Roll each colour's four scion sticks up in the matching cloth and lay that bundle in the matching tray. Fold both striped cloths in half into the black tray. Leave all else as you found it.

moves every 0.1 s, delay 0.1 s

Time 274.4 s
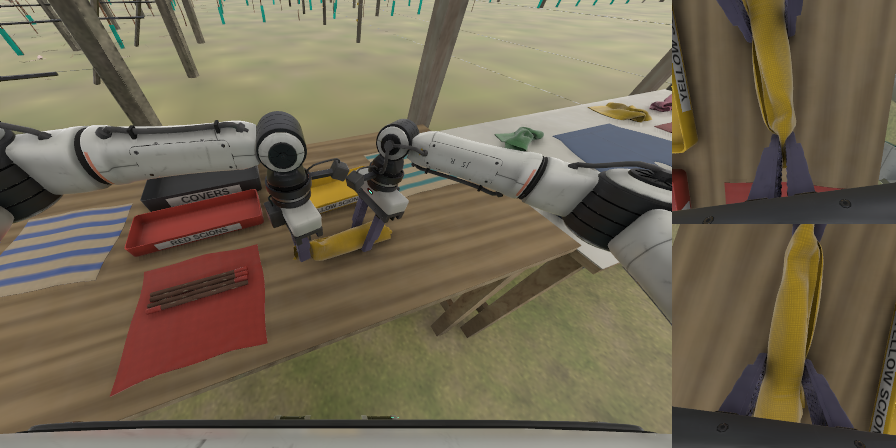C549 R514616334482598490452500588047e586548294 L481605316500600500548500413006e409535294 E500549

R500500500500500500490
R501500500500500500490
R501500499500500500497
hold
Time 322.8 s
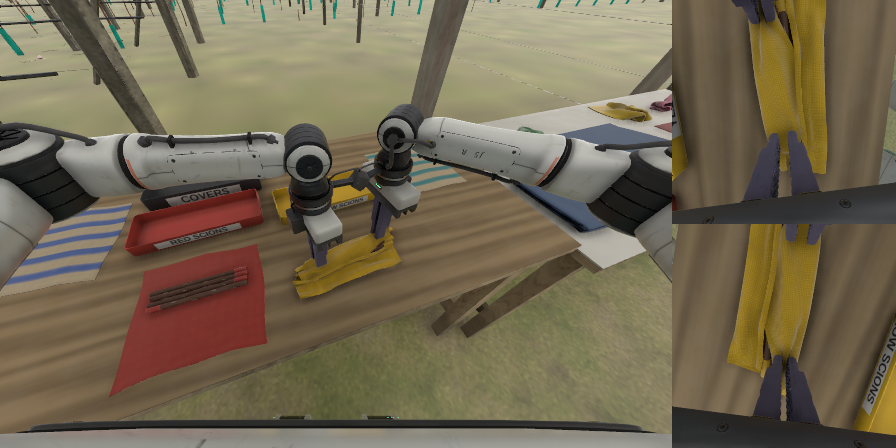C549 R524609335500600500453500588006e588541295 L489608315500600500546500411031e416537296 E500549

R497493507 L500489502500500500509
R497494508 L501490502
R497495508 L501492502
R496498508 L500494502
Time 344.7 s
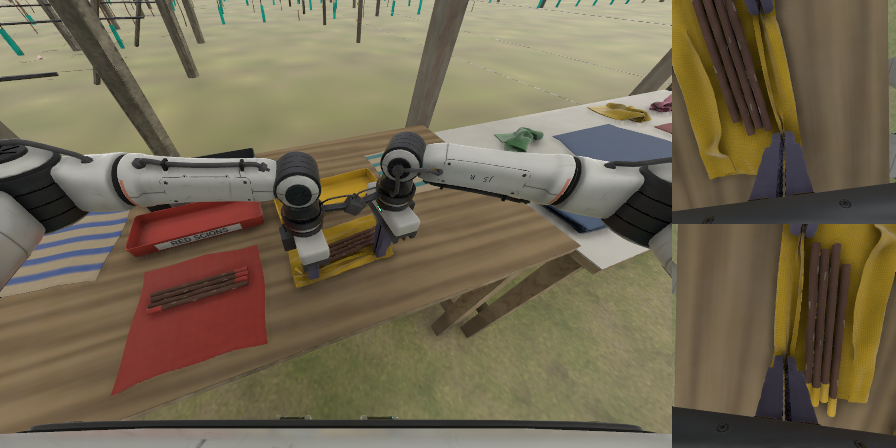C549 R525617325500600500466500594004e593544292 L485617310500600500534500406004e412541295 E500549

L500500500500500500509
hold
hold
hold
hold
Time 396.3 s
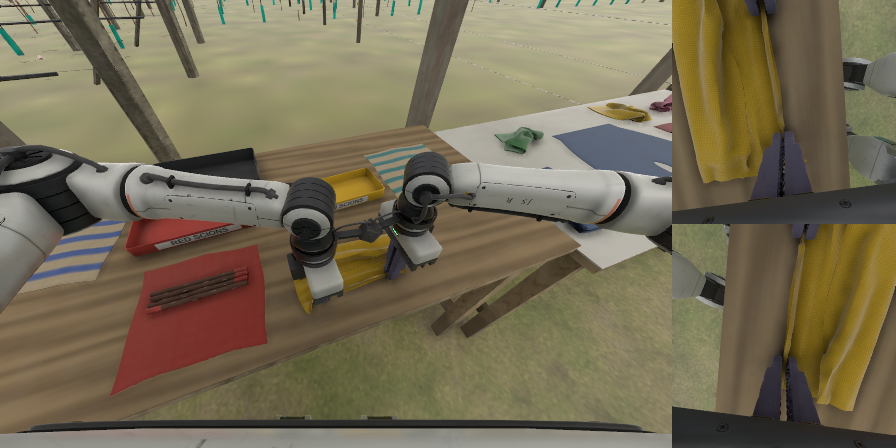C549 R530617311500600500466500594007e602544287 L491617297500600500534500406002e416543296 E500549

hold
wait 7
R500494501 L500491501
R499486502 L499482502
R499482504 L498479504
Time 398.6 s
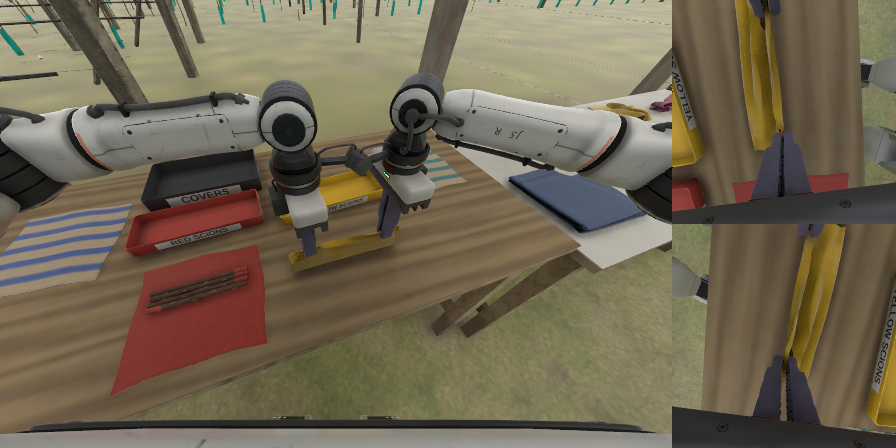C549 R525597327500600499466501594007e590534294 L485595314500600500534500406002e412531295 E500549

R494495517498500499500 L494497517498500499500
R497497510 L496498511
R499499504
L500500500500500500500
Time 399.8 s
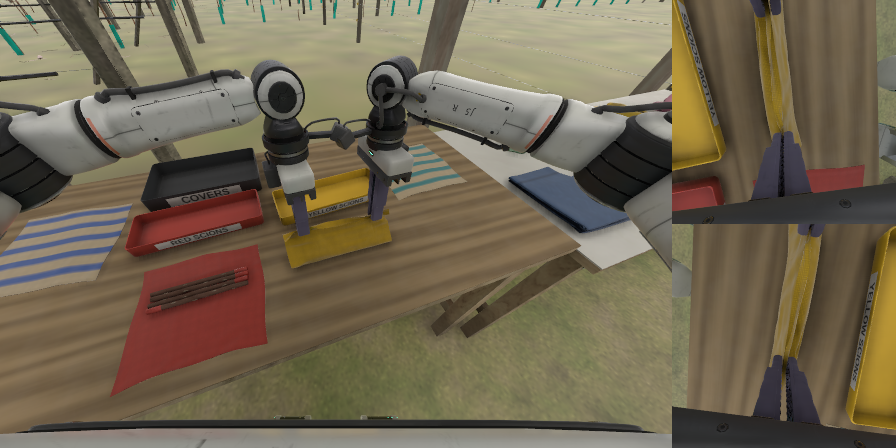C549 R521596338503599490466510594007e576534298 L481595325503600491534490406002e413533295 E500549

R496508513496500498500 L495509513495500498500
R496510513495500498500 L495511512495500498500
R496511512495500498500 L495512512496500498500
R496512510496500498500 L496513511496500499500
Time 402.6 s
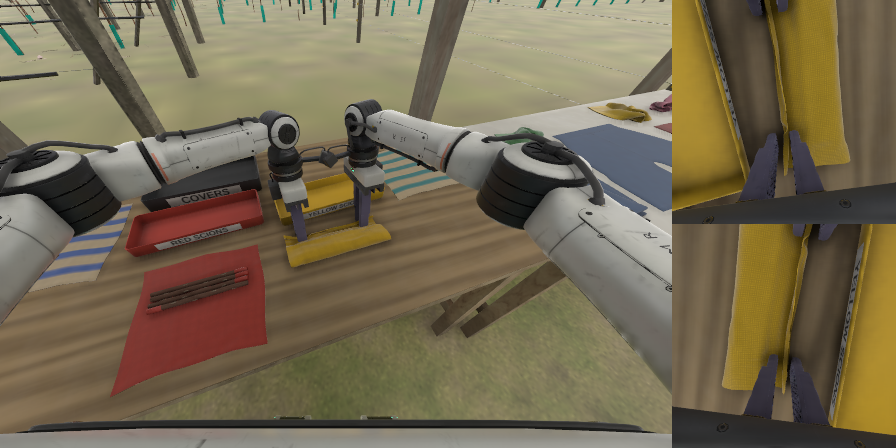C549 R516616352504599489466512593018e560543300 L476616339504599488534488407017e417543296 E500549

R494498515512500504503 L497499510512500504503
R497493508508500503500 L498493506508500502500
R500486501503500502510 L500486499503500501510
R503481494 L503481494
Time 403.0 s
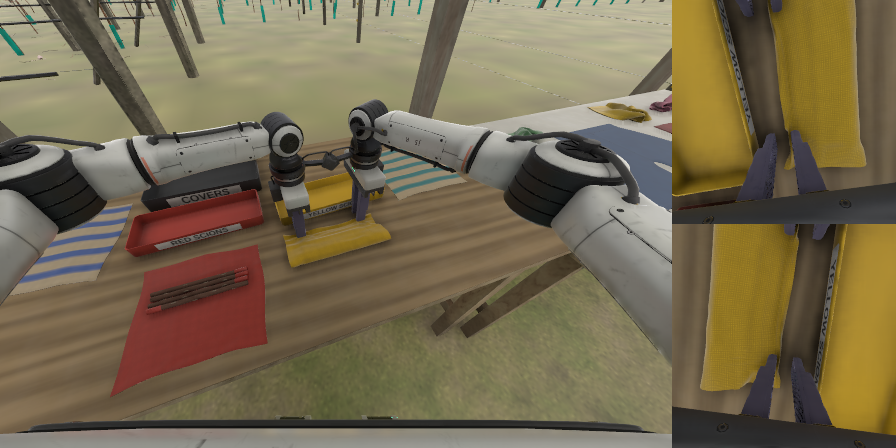C549 R514613356499600503466497594031e567541300 L475613341499600503534503406030e414540296 E500549

R505479487499500500516 L506479488499500500516
R509481479498500499500 L510480481498500500500
R511484473497500499511 L513483475498500499511e499489501
R511491473 L513491475498500499500
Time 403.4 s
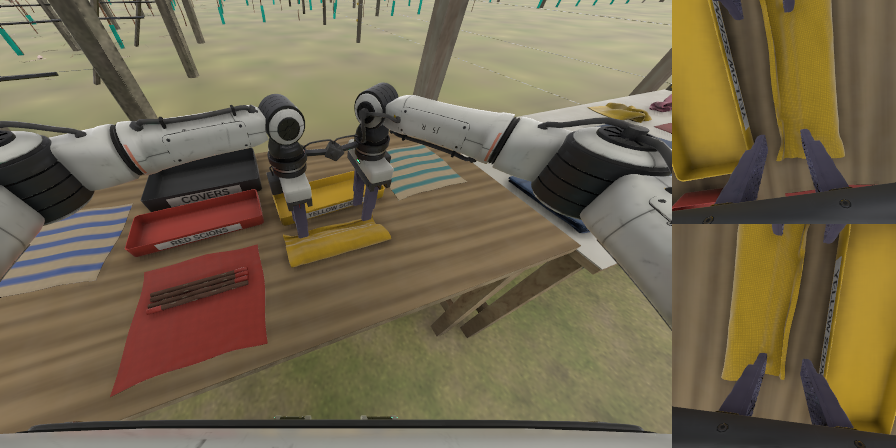C549 R517606349500600502466498594056e576537298 L478605335499600502534502406056e414536296 E500549

R509498477499500500510 L511498478498500500510
R508504481 L510505481
R507508483 L508508484
R504506490 L504506490
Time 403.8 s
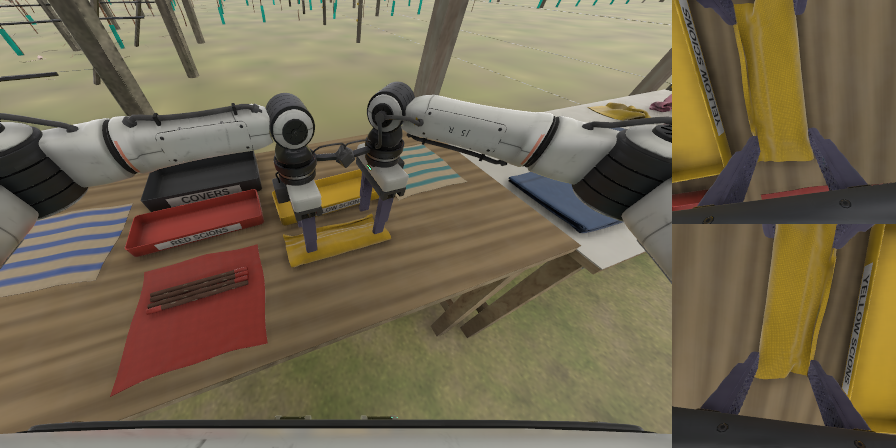C549 R521606339500600501466499594068e584537296 L483606325500600500534500406067e414537296 E500549

hold
hold
R499500499
hold
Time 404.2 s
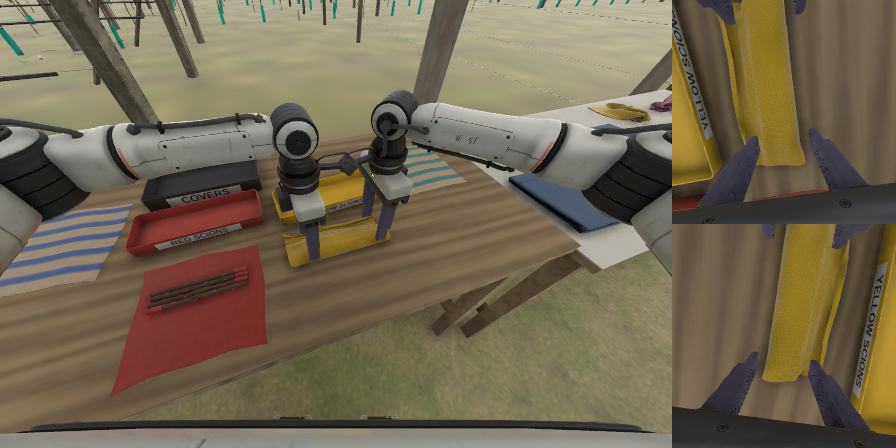C549 R522606338500600500466499594068e585538296 L483606324500600500534500406067e414537296 E500549

R500502500 L500502500
R499511501 L500511501
R498520501500500500497 L500519502
R499520501 L500520502
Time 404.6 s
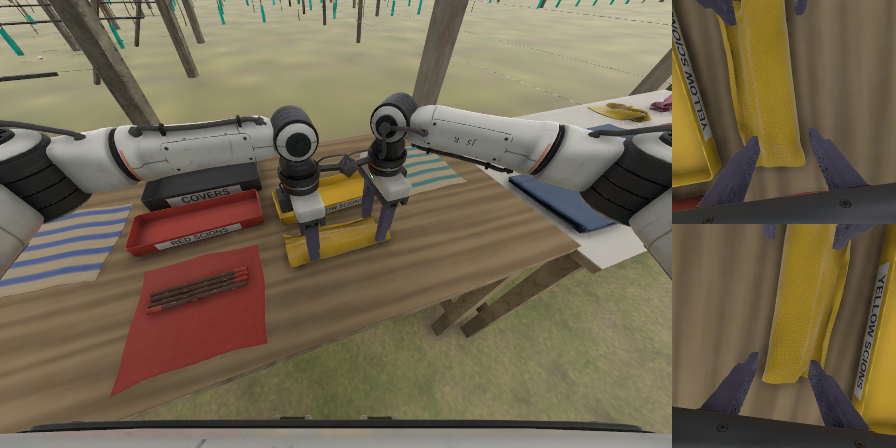C549 R521609338500600500466500594068e584540296 L483609324500600500534500406067e414539296 E500549

R500515501 L499516502
R499511500500500500500 L500512500
R499509500 L500509500501500500496
R500507500 L500506500
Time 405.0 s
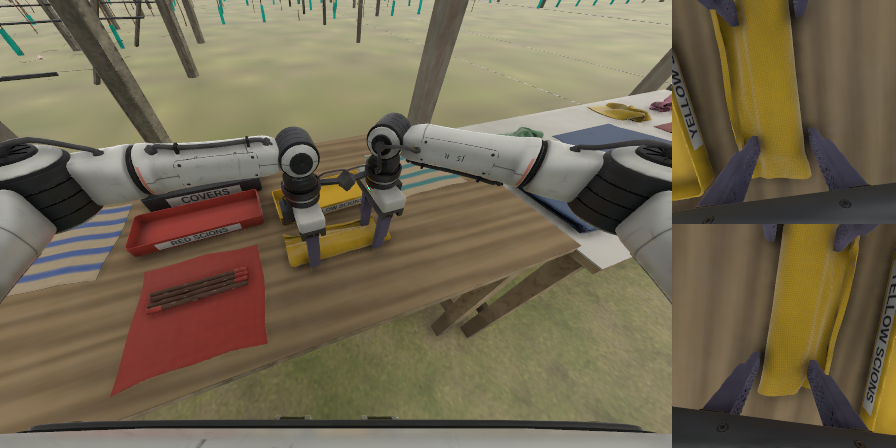C549 R521616338500600500466500594065e583543296 L483616325500600500534500406067e415542296 E500549

R500504501500500500492 L500503500500500500489
L500501501
R500500501500500500492 L499501502500500500483
R499500503 L499501502
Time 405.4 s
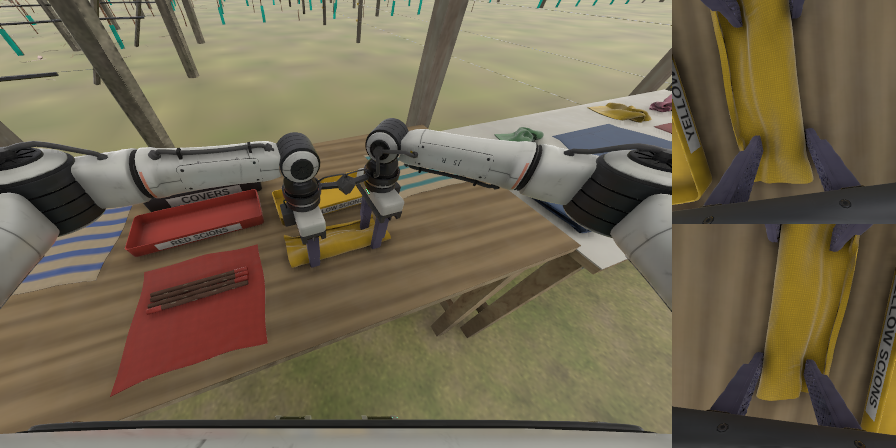C549 R521617338500600500466500594049e583543296 L483617325500600500534501406050e415543296 E500549

R499500504500500500494 L499501503500500500492
R499500504 L499500504
R499500504500500500493 L499500504499500500494
R499501504 L498501504
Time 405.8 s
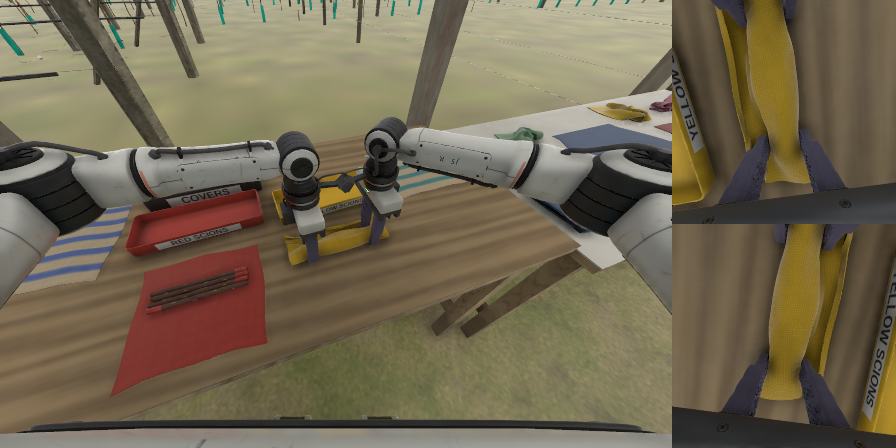C549 R520617340500600500466500594037e582543297 L483617327500600500534500406037e415543296 E500549

R499501504500500500494 L498501503500500499493
R498500503 L498501504
R498500503500500500493 L499501504500500500494
R499501503 L499501503
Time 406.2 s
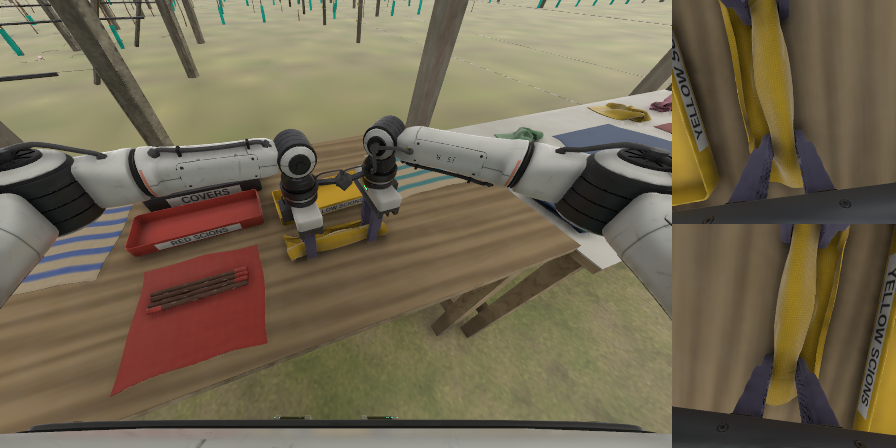C549 R520617341500600500466500594025e580543297 L482617328500600500534500406025e415543296 E500549

R499501503500500500493 L499501503500500500492
hold
R501502499499500499490 L500502500500500501490
R501502500 L500502500
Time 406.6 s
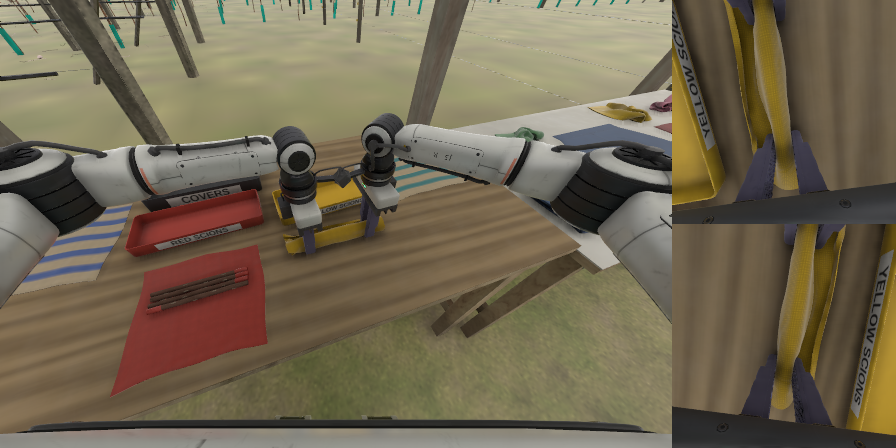C549 R519616343500600500466500594015e579543298 L482616330500600500534500406015e415542296 E500549

R500505500500500500492 L499504501500500500492
R500505500
R501505501 L500504501
hold
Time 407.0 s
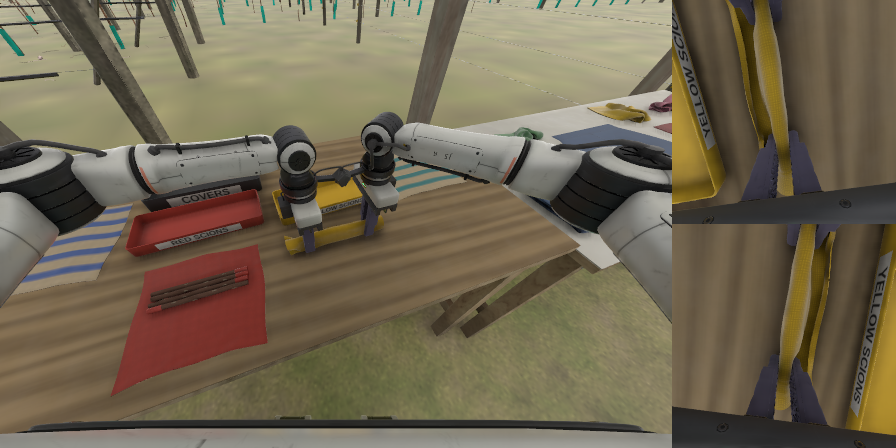C549 R519616343500600501466499594015e579543298 L482616330500600501533501406014e415543296 E500549

hold
L499504501
hold
hold
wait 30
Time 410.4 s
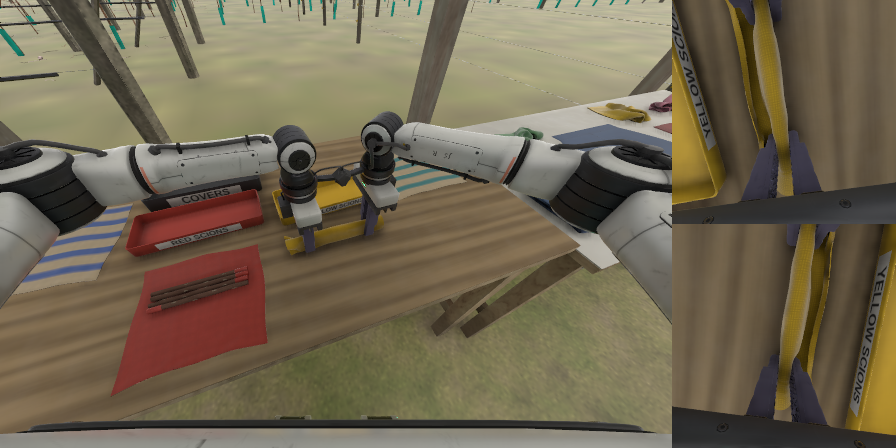C549 R519616343500600501466499594015e579543298 L482616330500600501533500406014e415543296 E500549

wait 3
R500500501 L500499501
R500495501 L500494500
R500488502501499500500 L500487501501499500500e500489501
R500481503502499501500 L500481502502499501500
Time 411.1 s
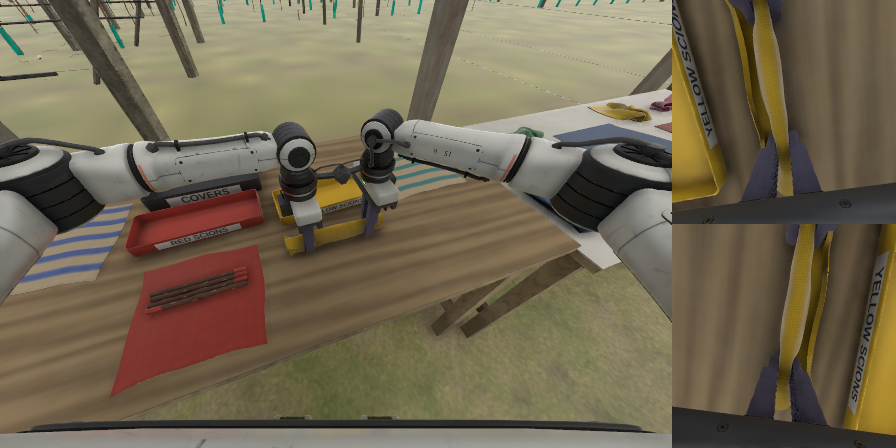C549 R519613343500600501466499594015e579541297 L482613330500600501534501406014e415540295 E500549

R501476505503499501500 L500476504504499502500
R501475508504499501500 L501474507505499502500
R500475513505499502500 L500475512505499502500
R499477518506499502500 L499477516506499502500
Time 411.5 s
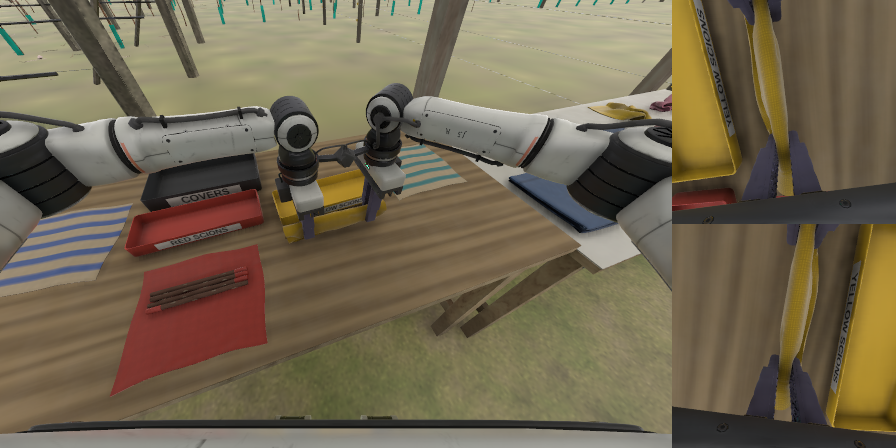C549 R519602347497600507465492593015e581536297 L482602333497600508535508407014e416534296 E500549

R499480524507499502500 L498479523507499502500
R498483528507499503500 L497482527507499503500
R498489529507499503500 L497489528506499503500
R498496528507499502500 L497496527506498502500
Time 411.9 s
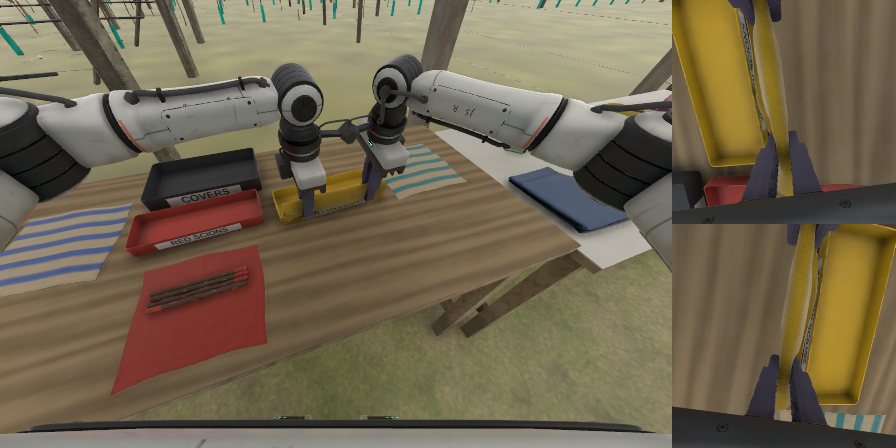C549 R518595359492598517464481591015e579533298 L481595344493598517536518408014e419530297 E500549

R497500527506499502500 L497500526507499502500
R497502527506499502500 L496502526507499503500
R497505527506499502500 L496505525506499502500e508499502
R497507525505499502500 L497507523505499502500
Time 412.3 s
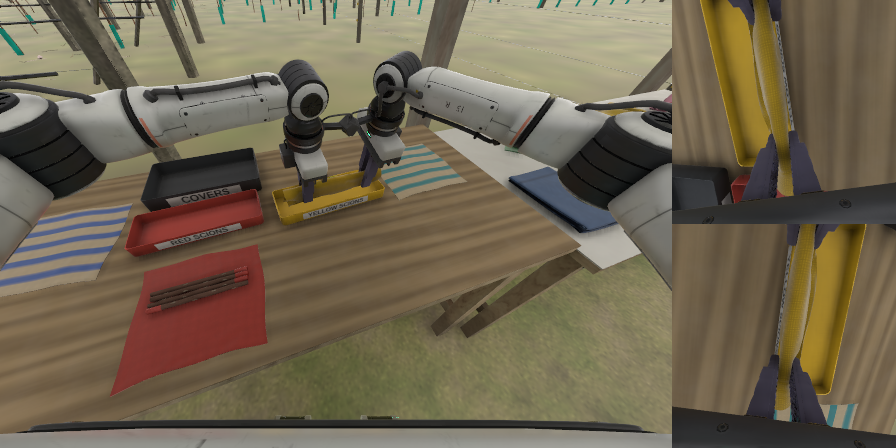C549 R516596371489596525463472589015e575535299 L480596355489596526536528411014e423530298 E500549

R499505515504500501500 L497504515
hold
R501501500 L500500500501500500500
hold
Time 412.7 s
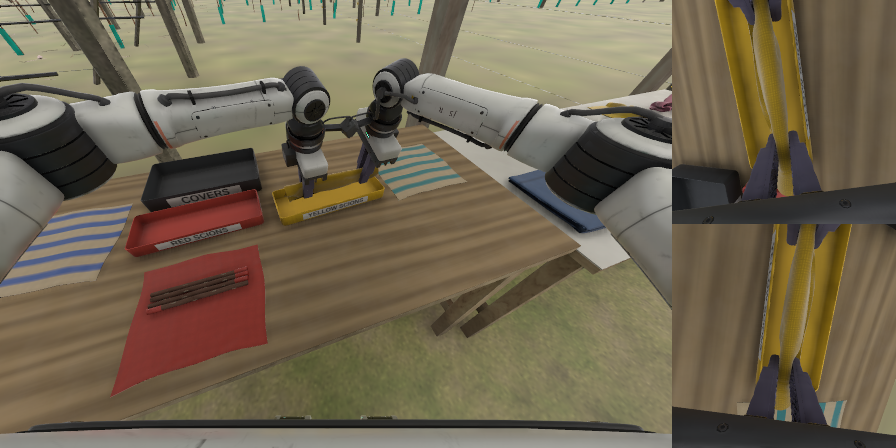C549 R516597375488595529464469588015e574536299 L479597359488595529536531412014e425531298 E500549

hold
hold
hold
R505500488498500499500 L504500487498499499500
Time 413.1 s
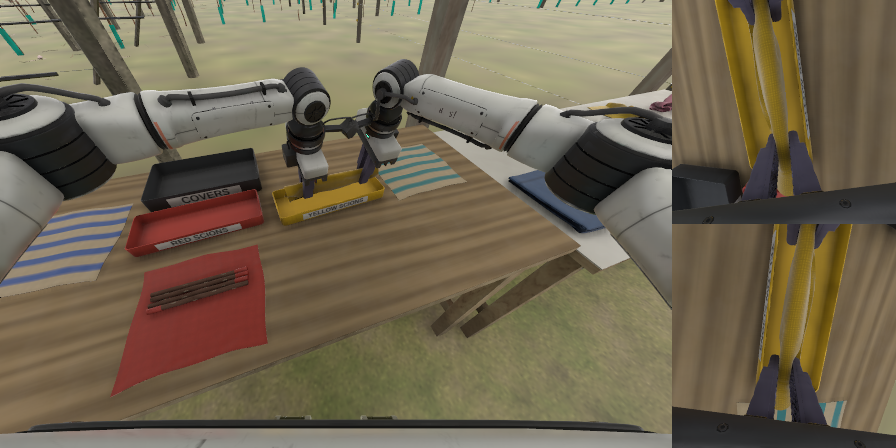C549 R516597374488595528464469588015e574536299 L479597358488595528536530412014e425531298 E500549

R510501476496500498500 L509501476496499498500
R512503473495500498500 L511503473496500498500
R511507476495500498500 L510506475495500498500
R508511481495500498500 L508510481495499498500
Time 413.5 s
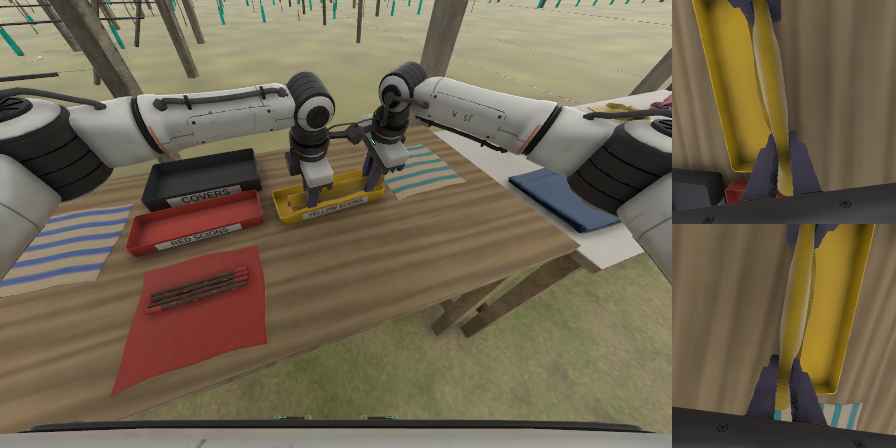C549 R520599364490597523463475589015e581536297 L483599348491597523537525411014e423532298 E500549

R506513487496500498500 L505513487496500499500
R502515497 L501515497498500499500
R499514506 L498514506
R496509512 L495509513501500500500e501501500
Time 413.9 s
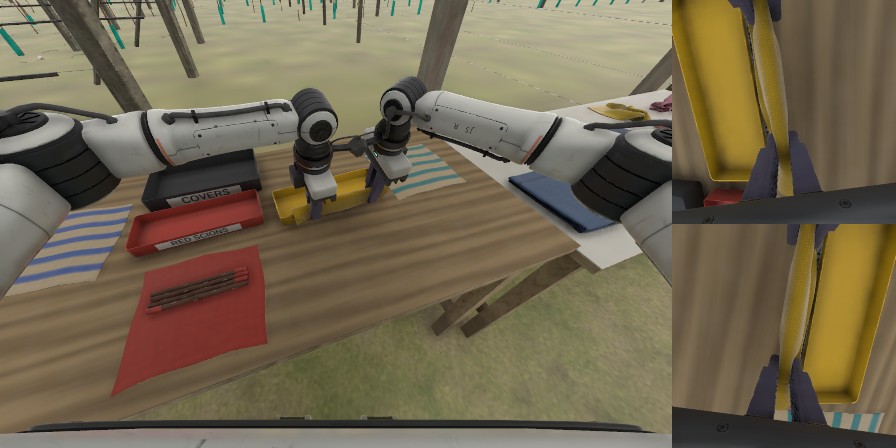C549 R521605362492598519462479590015e581538297 L484605347492598519538521410014e424535298 E500549

R494504516502500500500 L493504516502500501500
R492501519503500501500 L491500519502500501500
R491500521503500501500 L490500522503500501500
R492500521503500501500 L491500521503500501500
